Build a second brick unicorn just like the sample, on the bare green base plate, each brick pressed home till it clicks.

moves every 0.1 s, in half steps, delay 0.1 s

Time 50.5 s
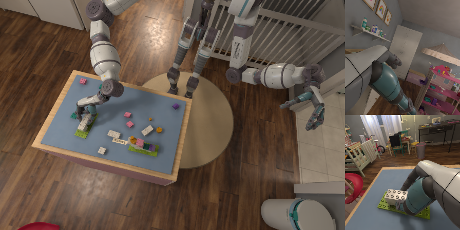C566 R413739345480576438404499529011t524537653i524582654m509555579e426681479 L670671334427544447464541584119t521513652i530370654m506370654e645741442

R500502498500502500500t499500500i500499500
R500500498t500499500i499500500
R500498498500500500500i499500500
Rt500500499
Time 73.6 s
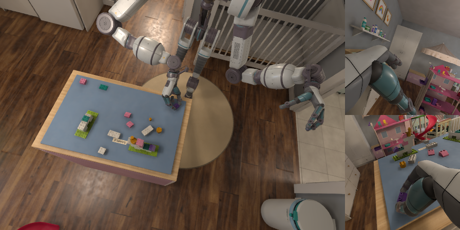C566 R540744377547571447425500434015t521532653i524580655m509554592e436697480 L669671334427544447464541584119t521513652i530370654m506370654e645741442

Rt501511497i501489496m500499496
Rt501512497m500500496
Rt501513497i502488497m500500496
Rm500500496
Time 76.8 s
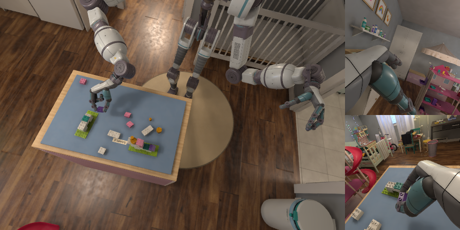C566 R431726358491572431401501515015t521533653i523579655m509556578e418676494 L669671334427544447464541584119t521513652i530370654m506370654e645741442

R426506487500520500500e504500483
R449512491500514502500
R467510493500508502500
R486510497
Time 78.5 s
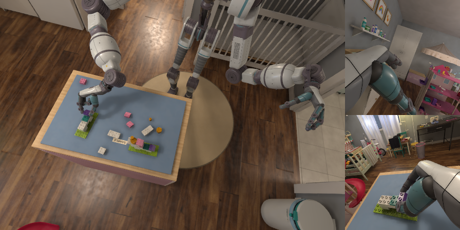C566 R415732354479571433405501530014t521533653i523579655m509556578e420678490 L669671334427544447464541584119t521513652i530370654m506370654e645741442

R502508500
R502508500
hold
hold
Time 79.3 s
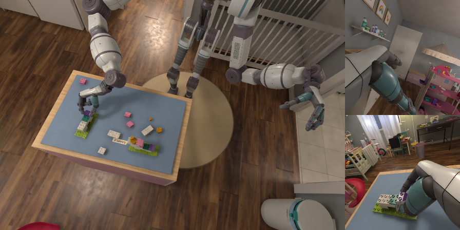C566 R415733355479571433405501530014t522533653i523580655m509556578e421679490 L669671334427544447464541584119t521513652i530370654m506370654e645741442

R500508498i503480494
R500510498t501520495
R500512498
R500512498
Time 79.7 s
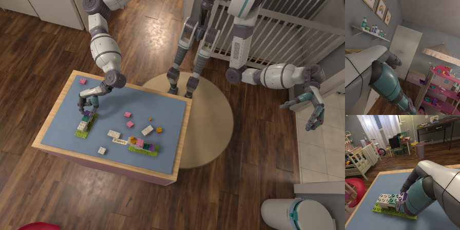C566 R415734354479571433405501530014t522534653i523579655m509556579e421679489 L670671334427544447464541584119t521513652i530370654m506370654e645741442

R500514498e500498496
R500516498
hold
hold
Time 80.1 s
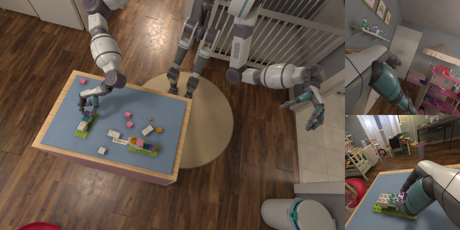C566 R415734355479571432405500530014t523534653i523579655m509556579e421679489 L670671334427544447464541584119t521513652i530370654m506370654e645741442

R500506498500500500500t500510498i501490498
R500498498t499500500i500499500
R500498498t500499500i500501500
hold
Rt501500500
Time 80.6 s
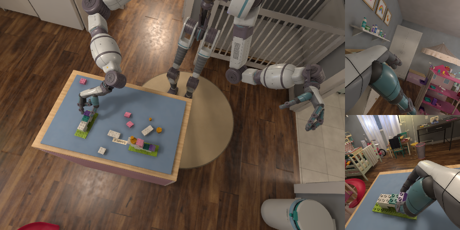C566 R415734354479571432405500530017t522531653i523581655m509556579e420679489 L669671334427544447464541584119t521513652i530370654m506370654e645741442

R502496500t501499500i500501500
R500488500t500495500i499505500m500500501
R500476500t499491500i498511499m500499506
R500462500500498500500t499490500i498512499m500498509
R504454500500496500500m500498509e488476505
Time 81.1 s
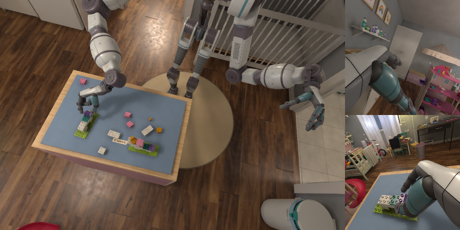C566 R415730354479570432405500530027t522525653i522589655m509555583e420677490 L669671334427544447464541584119t521513652i530370654m506370654e645741442

R507462493502484500500t500497500m500500507
R513478487504472500500i500501500
R515496485506464499500m500500502
R516498480504460500500m500500501
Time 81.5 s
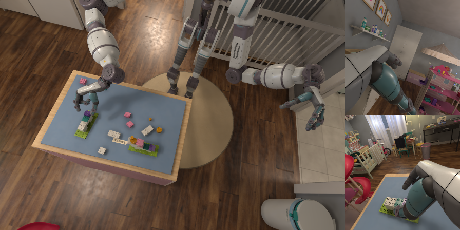C566 R418724352488572431401500517034t522520653i521595654m509554592e417673493 L669671334427544447464541584119t521513652i530370654m506370654e645741442

R516500480504458500500m500500501e484476526
R520502480504458500500e484474522
R518502480504458500500e488476517
R520506480506458499500e489480513
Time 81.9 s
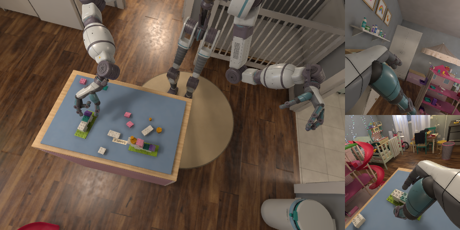C566 R422724348507574433401500489034t522520653i521595654m509554593e414668497 L669671334427544447464541584119t521513652i530370654m506370654e645741442

R518504478504458502500e491478509
R518508478504458502500
R520508476504458502500
R520506476504458502500
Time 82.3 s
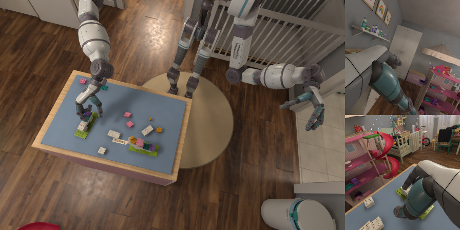C566 R427725345523576439407499464034t522520653i521595654m509554593e413665498 L669671334427544447464541584119t521513652i530370654m506370654e645741442

R522510476506458501500
R520508476504458502500e496462476
R522508476504458502500e497456468
R520508476504458502500
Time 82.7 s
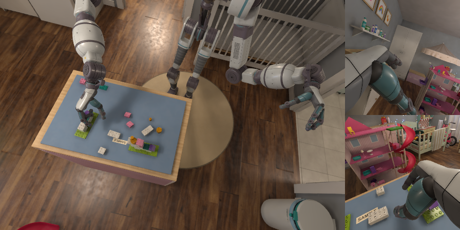C566 R432727340540578452423500436034t522520653i521595654m509554593e412658493 L669671334427544447464541584119t521513652i530370654m506370654e645741442

R520510478504460502500
R518508478502462504500
R518508478502464504500
R516510478502468504500
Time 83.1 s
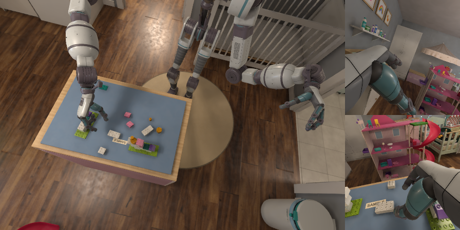C566 R437729336549580466444500417034t522520653i521595654m509554593e413649483 L669671334427544447464541584119t521513652i530370654m506370654e645741442

R516510480502470504500e515520466
R516512482502470502500e518550476
R517514486502472502500e520554478
R513514489500478502500e518540480
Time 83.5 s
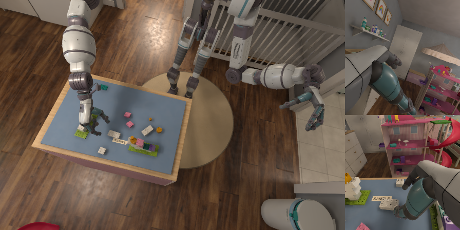C566 R440731333554582478462500407034t522520653i521595654m509554593e417656478 L669671334427544447464541584119t521513652i530370654m506370654e645741442

R511512491500486500500
R506510497500494500500
hold
hold
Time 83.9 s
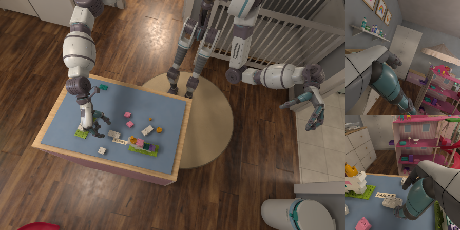C566 R442734331555582483470500404034t522520653i521595654m509554593e418659476 L669671334427544447464541584119t521513652i530370654m506370654e645741442

hold
hold
hold
R500502498
hold
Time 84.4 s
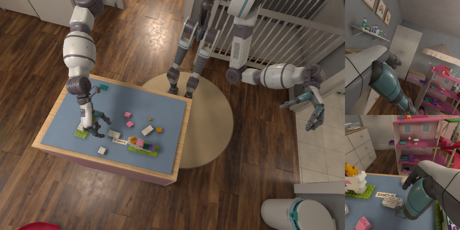C566 R442733331555582483470500405034t522520653i521595654m509554593e418659476 L669671334427544447464541584119t521513652i530370654m506370654e645741442

hold
hold
R508514497t500502500i500499500
R516528494500498500500t500505500i501496500
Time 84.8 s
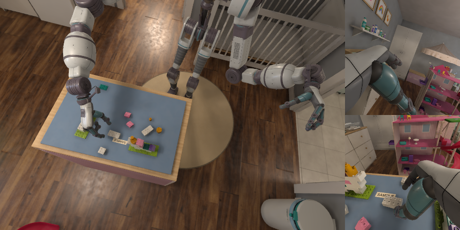C566 R442734331555582483470500405034t522520653i521595654m509554593e419660475 L669671334427544447464541584119t521513652i530370654m506370654e645741442

R523542492t500505500
R525540492498498500500t499505500i500496500
R523536492t500504499i500496500m500500499
R516526494t500501500i499500500m500500501
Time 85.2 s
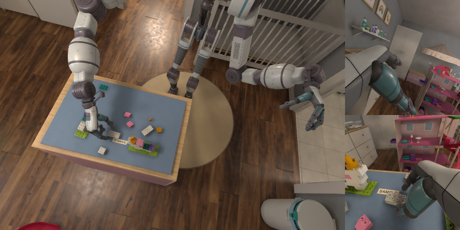C566 R447742330555582483472499404025t521526653i522590654m509554592e422665473 L669671334427544447464541584119t521513652i530370654m506370654e645741442

R508512497t500502500i500498500m499500500
Rt500508499i501492499m500500497
Rt500499500i500499500m500501500
Rt500497500i500502500m500500501
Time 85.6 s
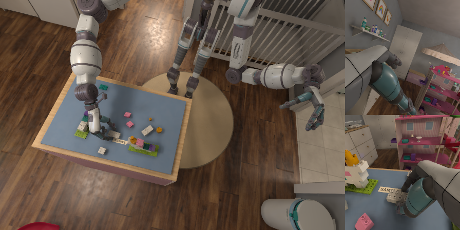C566 R448744329555582483471499404018t522531653i523585654m509554591e422666472 L669671334427544447464541584119t521513652i530370654m506370654e645741442

Rm500500502
hold
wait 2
R502498500
hold
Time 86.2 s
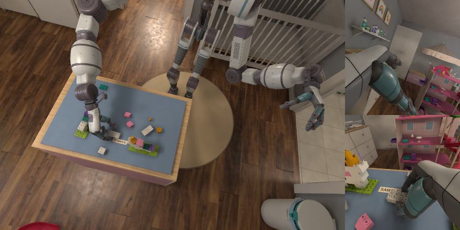C566 R449744329555582483471499404025t521526653i522589654m509554593e422666472 L669671334427544447464541584119t521513652i530370654m506370654e645741442

R500500500
hold
Rt500504500i500498500
Rt500505500i500497500
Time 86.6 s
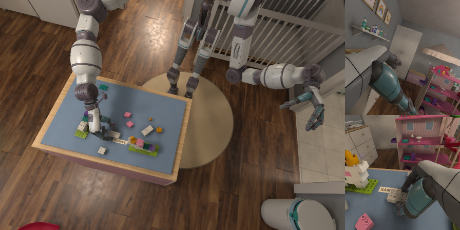C566 R448744329555582483471499404024t521527653i522589654m509554593e422666472 L669671334427544447464541584119t521513652i530370654m506370654e645741442

Rt500505500i500497500
Rt500504500i500497500
Rt500503500i500497500
Rt500503500i500497500
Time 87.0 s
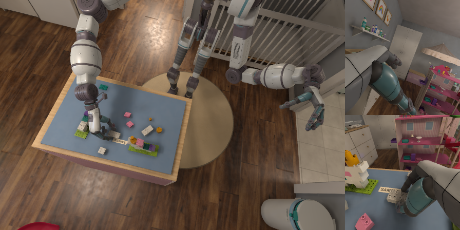C566 R449744329555582483471499404017t522533653i523586654m509554593e422666472 L669671334427544447464541584119t521513652i530370654m506370654e645741442

Rt500503500i500497500
Rt499500500i501497500
Rt500502499
Rt501507498i501494498m500500496
Rt501511498i501491498
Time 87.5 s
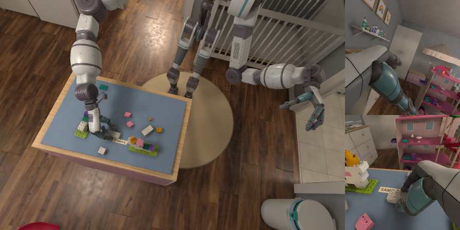C566 R449744329555582483471499404014t521534653i523583655m509554593e422666472 L669671334427544447464541584119t521513652i530370654m506370654e645741442

Rt501510498m500500496
Rt501510498i501491498m500500496
Rt501510498i501489498m500500496
Rm500500496
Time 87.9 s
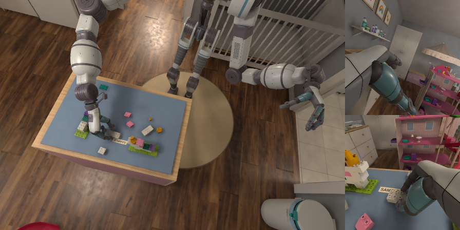C566 R449744329555582483471499404012t522536653i523583654m509555587e422666472 L669671334427544447464541584119t521513652i530370654m506370654e645741442

Rm500500496
R500496500
R500486500m500500496e494484501
R496472502500504500500
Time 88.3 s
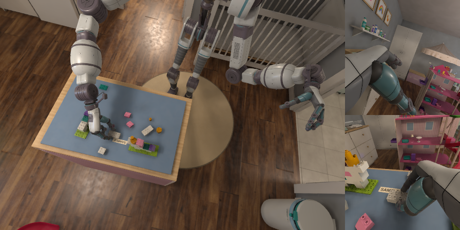C566 R449743329555582483471499404013t522535653i523582655m509555582e422665472 L669671334427544447464541584119t521513652i530370654m506370654e645741442

R490462503500512500500
R482462506500520500500m500501499
R477468508500526500500
R473476511500530500500e480452518
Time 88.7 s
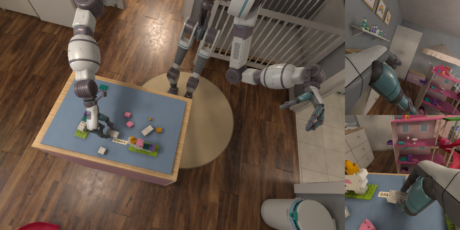C566 R446736330553582478462499407013t522535653i523582655m509555579e418655475 L669671334427544447464541584119t521513652i530370654m506370654e645741442

R473480511500534500500e484478526
R475482508500534500500
R471482509500536500500
R469484509500538500500
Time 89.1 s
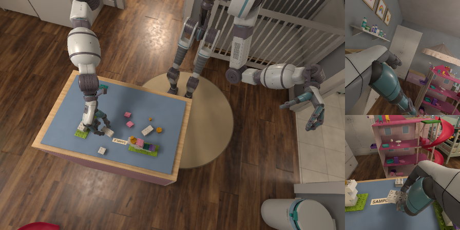C566 R441732331547582466442499418013t522535653i523582655m509556579e415654480 L669671334427544447464541584119t521513652i530370654m506370654e645741442

R469486511500540500500
R471484509500540502500e500524516
R471486507500540502500e503518508
R471488507500540500500e504518504
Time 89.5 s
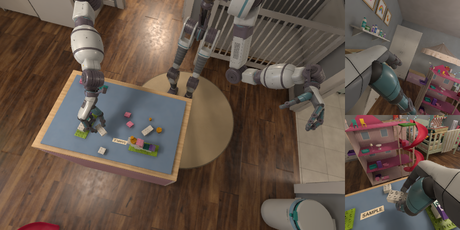C566 R435729333537582457425500434013t522535653i523582655m509556579e415658484 L669671334427544447464541584119t521513652i530370654m506370654e645741442

R471490507500538500500e506516499
R473494509500538500500e505514493
R473492509500538502500e507512489
R473494509500540502500e508512483
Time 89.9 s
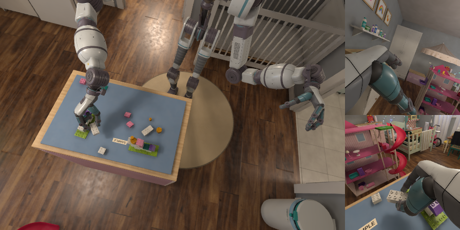C566 R427727334523582447408499460013t522535653i523582655m509556579e416662484 L669671334427544447464541584119t521513652i530370654m506370654e645741442

R473494507500540500500e512510479
R473498507502540500500e514510475
R473498507502538500500e513510471
R475500506502538500500e515510468
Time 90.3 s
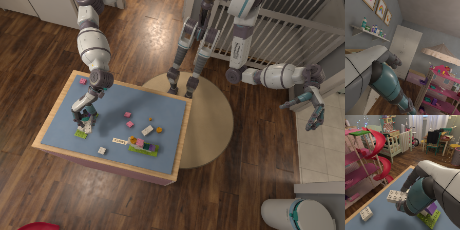C566 R420725336507582443401499487013t522535653i523582655m509556579e418664480 L669671334427544447464541584119t521513652i530370654m506370654e645741442

R473500507502540500500e517510464
R472498505502538500500e520508462
R476510504502534500500e521510464
R480508502502528502500
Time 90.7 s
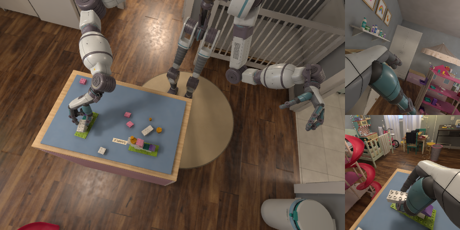C566 R414725337493582444401500513013t522535653i523582655m509556579e421665474 L669671334427544447464541584119t521513652i530370654m506370654e645741442

R486512501502522502500
R490514501502514500500
R496512500500508500500
hold
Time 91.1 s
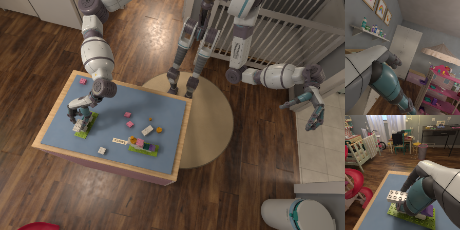C566 R411728337485583446403499526013t522535653i523582655m509556579e424667470 L669671334427544447464541584119t521513652i530370654m506370654e645741442

hold
hold
R502506502500502500500
R502510504500504500500
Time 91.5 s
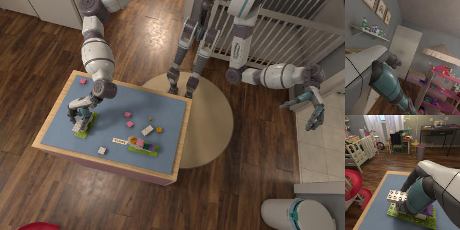C566 R411728337484582446404499528013t522535653i523582655m509556579e424668470 L669671334427544447464541584119t521513652i530370654m506370654e645741442

R505512506500506500500
R502510504
R502512504
R500514504500502500500
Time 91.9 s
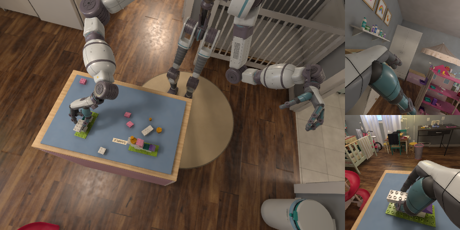C566 R411731338482582446405499530013t522535653i523582655m509556579e425669469 L669671334427544447464541584119t521513652i530370654m506370654e645741442

R502512502
R500508500
R500506500
R500508502
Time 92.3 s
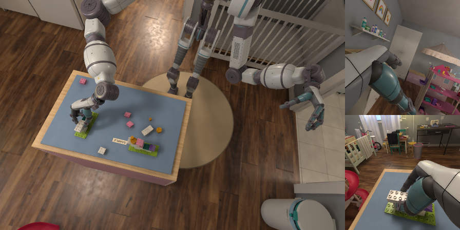C566 R411733339482582446405499531013t522535653i523582655m509556579e425670469 L669671334427544447464541584119t521513652i530370654m506370654e645741442

hold
R500506500
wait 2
R500510500t502518495i503482495m500500501
R500514500t503528491i505473491
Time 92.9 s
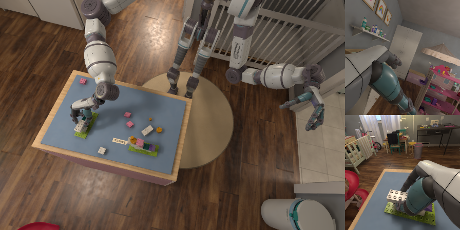C566 R411733339482582446405499531013t522536653i523582655m509556579e425670469 L669671334427544447464541584119t521513652i530370654m506370654e645741442

R500520500t503528490i505472490e502500498
R498524498t502529490i504471489m500500499
R498528496
R498532496i503471490
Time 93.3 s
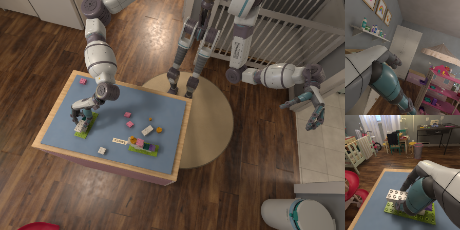C566 R411734339481582446405499531011t523537653i524582654m509556579e426670469 L670671334427544447464541584119t521513652i530370654m506370654e645741442

R498528498
R498530498
hold
hold
R500514498502500498500t500515496i502485496
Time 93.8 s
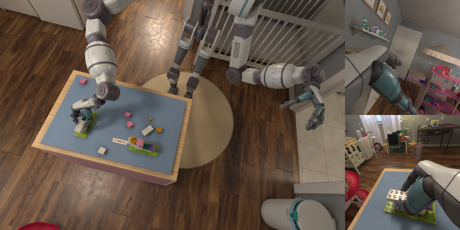C566 R411734339481581445405499531011t524537653i523582654m509556579e426671469 L670671334427544447464541584119t521513652i530370654m506370654e645741442

R500500500500500500500t499500500i500499500
R500498500t500499500i499500500
Ri499500500
Rt500500499
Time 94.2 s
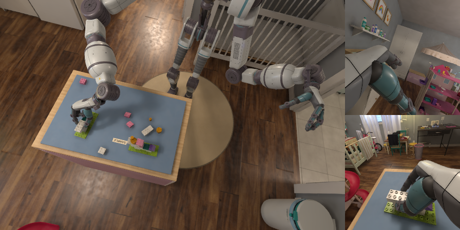C566 R411734339481581445405498530014t523535653i523584655m509556579e425671470 L669671334427544447464541584119t521513652i530370654m506370654e645741442

R502498500t501500500i500501500
R502490500t500496500i500504500m500500501
R500478500t499489500i499510499m500499506
R500464500t499487500i499512499m500498509e492480501
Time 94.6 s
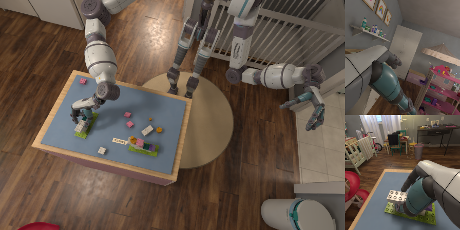C566 R412731339481581445405499530022t523530653i522589655m509555581e425670470 L669671334427544447464541584119t521513652i530370654m506370654e645741442

R504458498t499491500i499507500m500499509e492476497
R528464479496500500500m500500507e506488479
R554482459492500501500m500501505e522506462
R577502440490502503500e539518444
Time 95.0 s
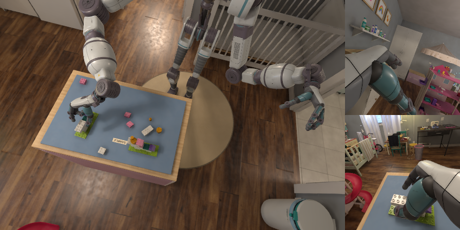C566 R415725336481580443405499530033t522521653i521596654m509554591e424667469 L669671334427544447464541584119t521513652i530370654m506370654e645741442

R580516436488502503500e548524437
R584526434486502503500e556528436
R580526438486502503500e558528440
R571532449490502503500e555528446
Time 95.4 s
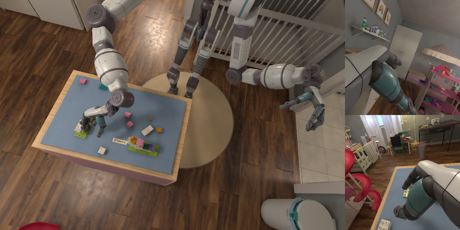C566 R433728322479574437405500532034t522521653i521596655m509555592e437672454 L669671334427544447464541584119t521513652i530370654m506370654e645741442

R556532458492500503500e548526459
R537528472494500503500e536518472
R522524482496500502500
R509516493
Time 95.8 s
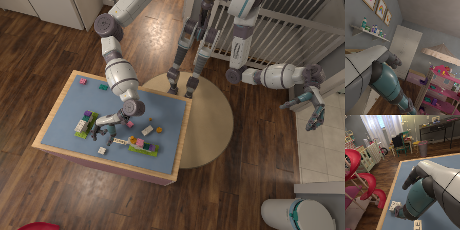C566 R442733315477571434406500533034t522520653i521596655m509555592e445676447 L669671334427544447464541584119t521513652i530370654m506370654e645741442

R504508498498500500500
hold
hold
hold
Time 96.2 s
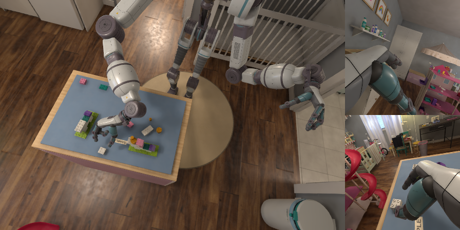C566 R442734315477571433406500533034t522520653i521596655m509555592e445677447 L669671334427544447464541584119t521513652i530370654m506370654e645741442

hold
R497516490t499503500i500497500
R494530478502498500500t499505500i500495500
R493544471
R493542469502498500500t500500501i500499500
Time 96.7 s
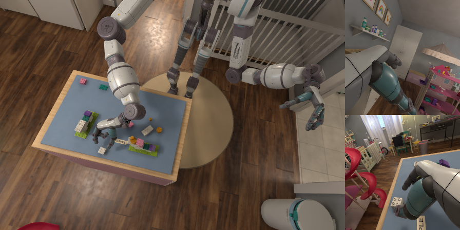C566 R441739311478571434405500532028t521525653i522592655m509555592e449679444 L669671334427544447464541584119t521513652i530370654m506370654e645741442

R494536475t501506499i501493499m500500499e526506477
R494522480t501500500i500499500m500500501
R495510490t500502500i500499500m500500501
Rt500508499i501492499m500500498
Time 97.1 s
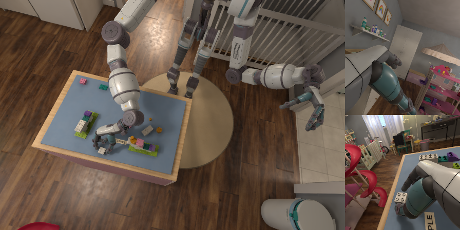C566 R440745307478572434405500532025t522526653i522589654m509554593e453680441 L669671334427544447464541584119t521513652i530370654m506370654e645741442

Rt500500501i500500501m499500500
Ri500503501m500500501
Rt500499501i500501501
Rt500505500i501495500
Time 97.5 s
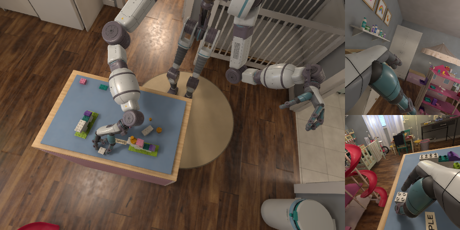C566 R440745307478572434405500532024t522527654i522589655m509554593e453680441 L669671334427544447464541584119t521513652i530370654m506370654e645741442

Rt500507500i501493500
Rt500506500i501493500
Rt500505500i500494500
Rt500503499i500496499
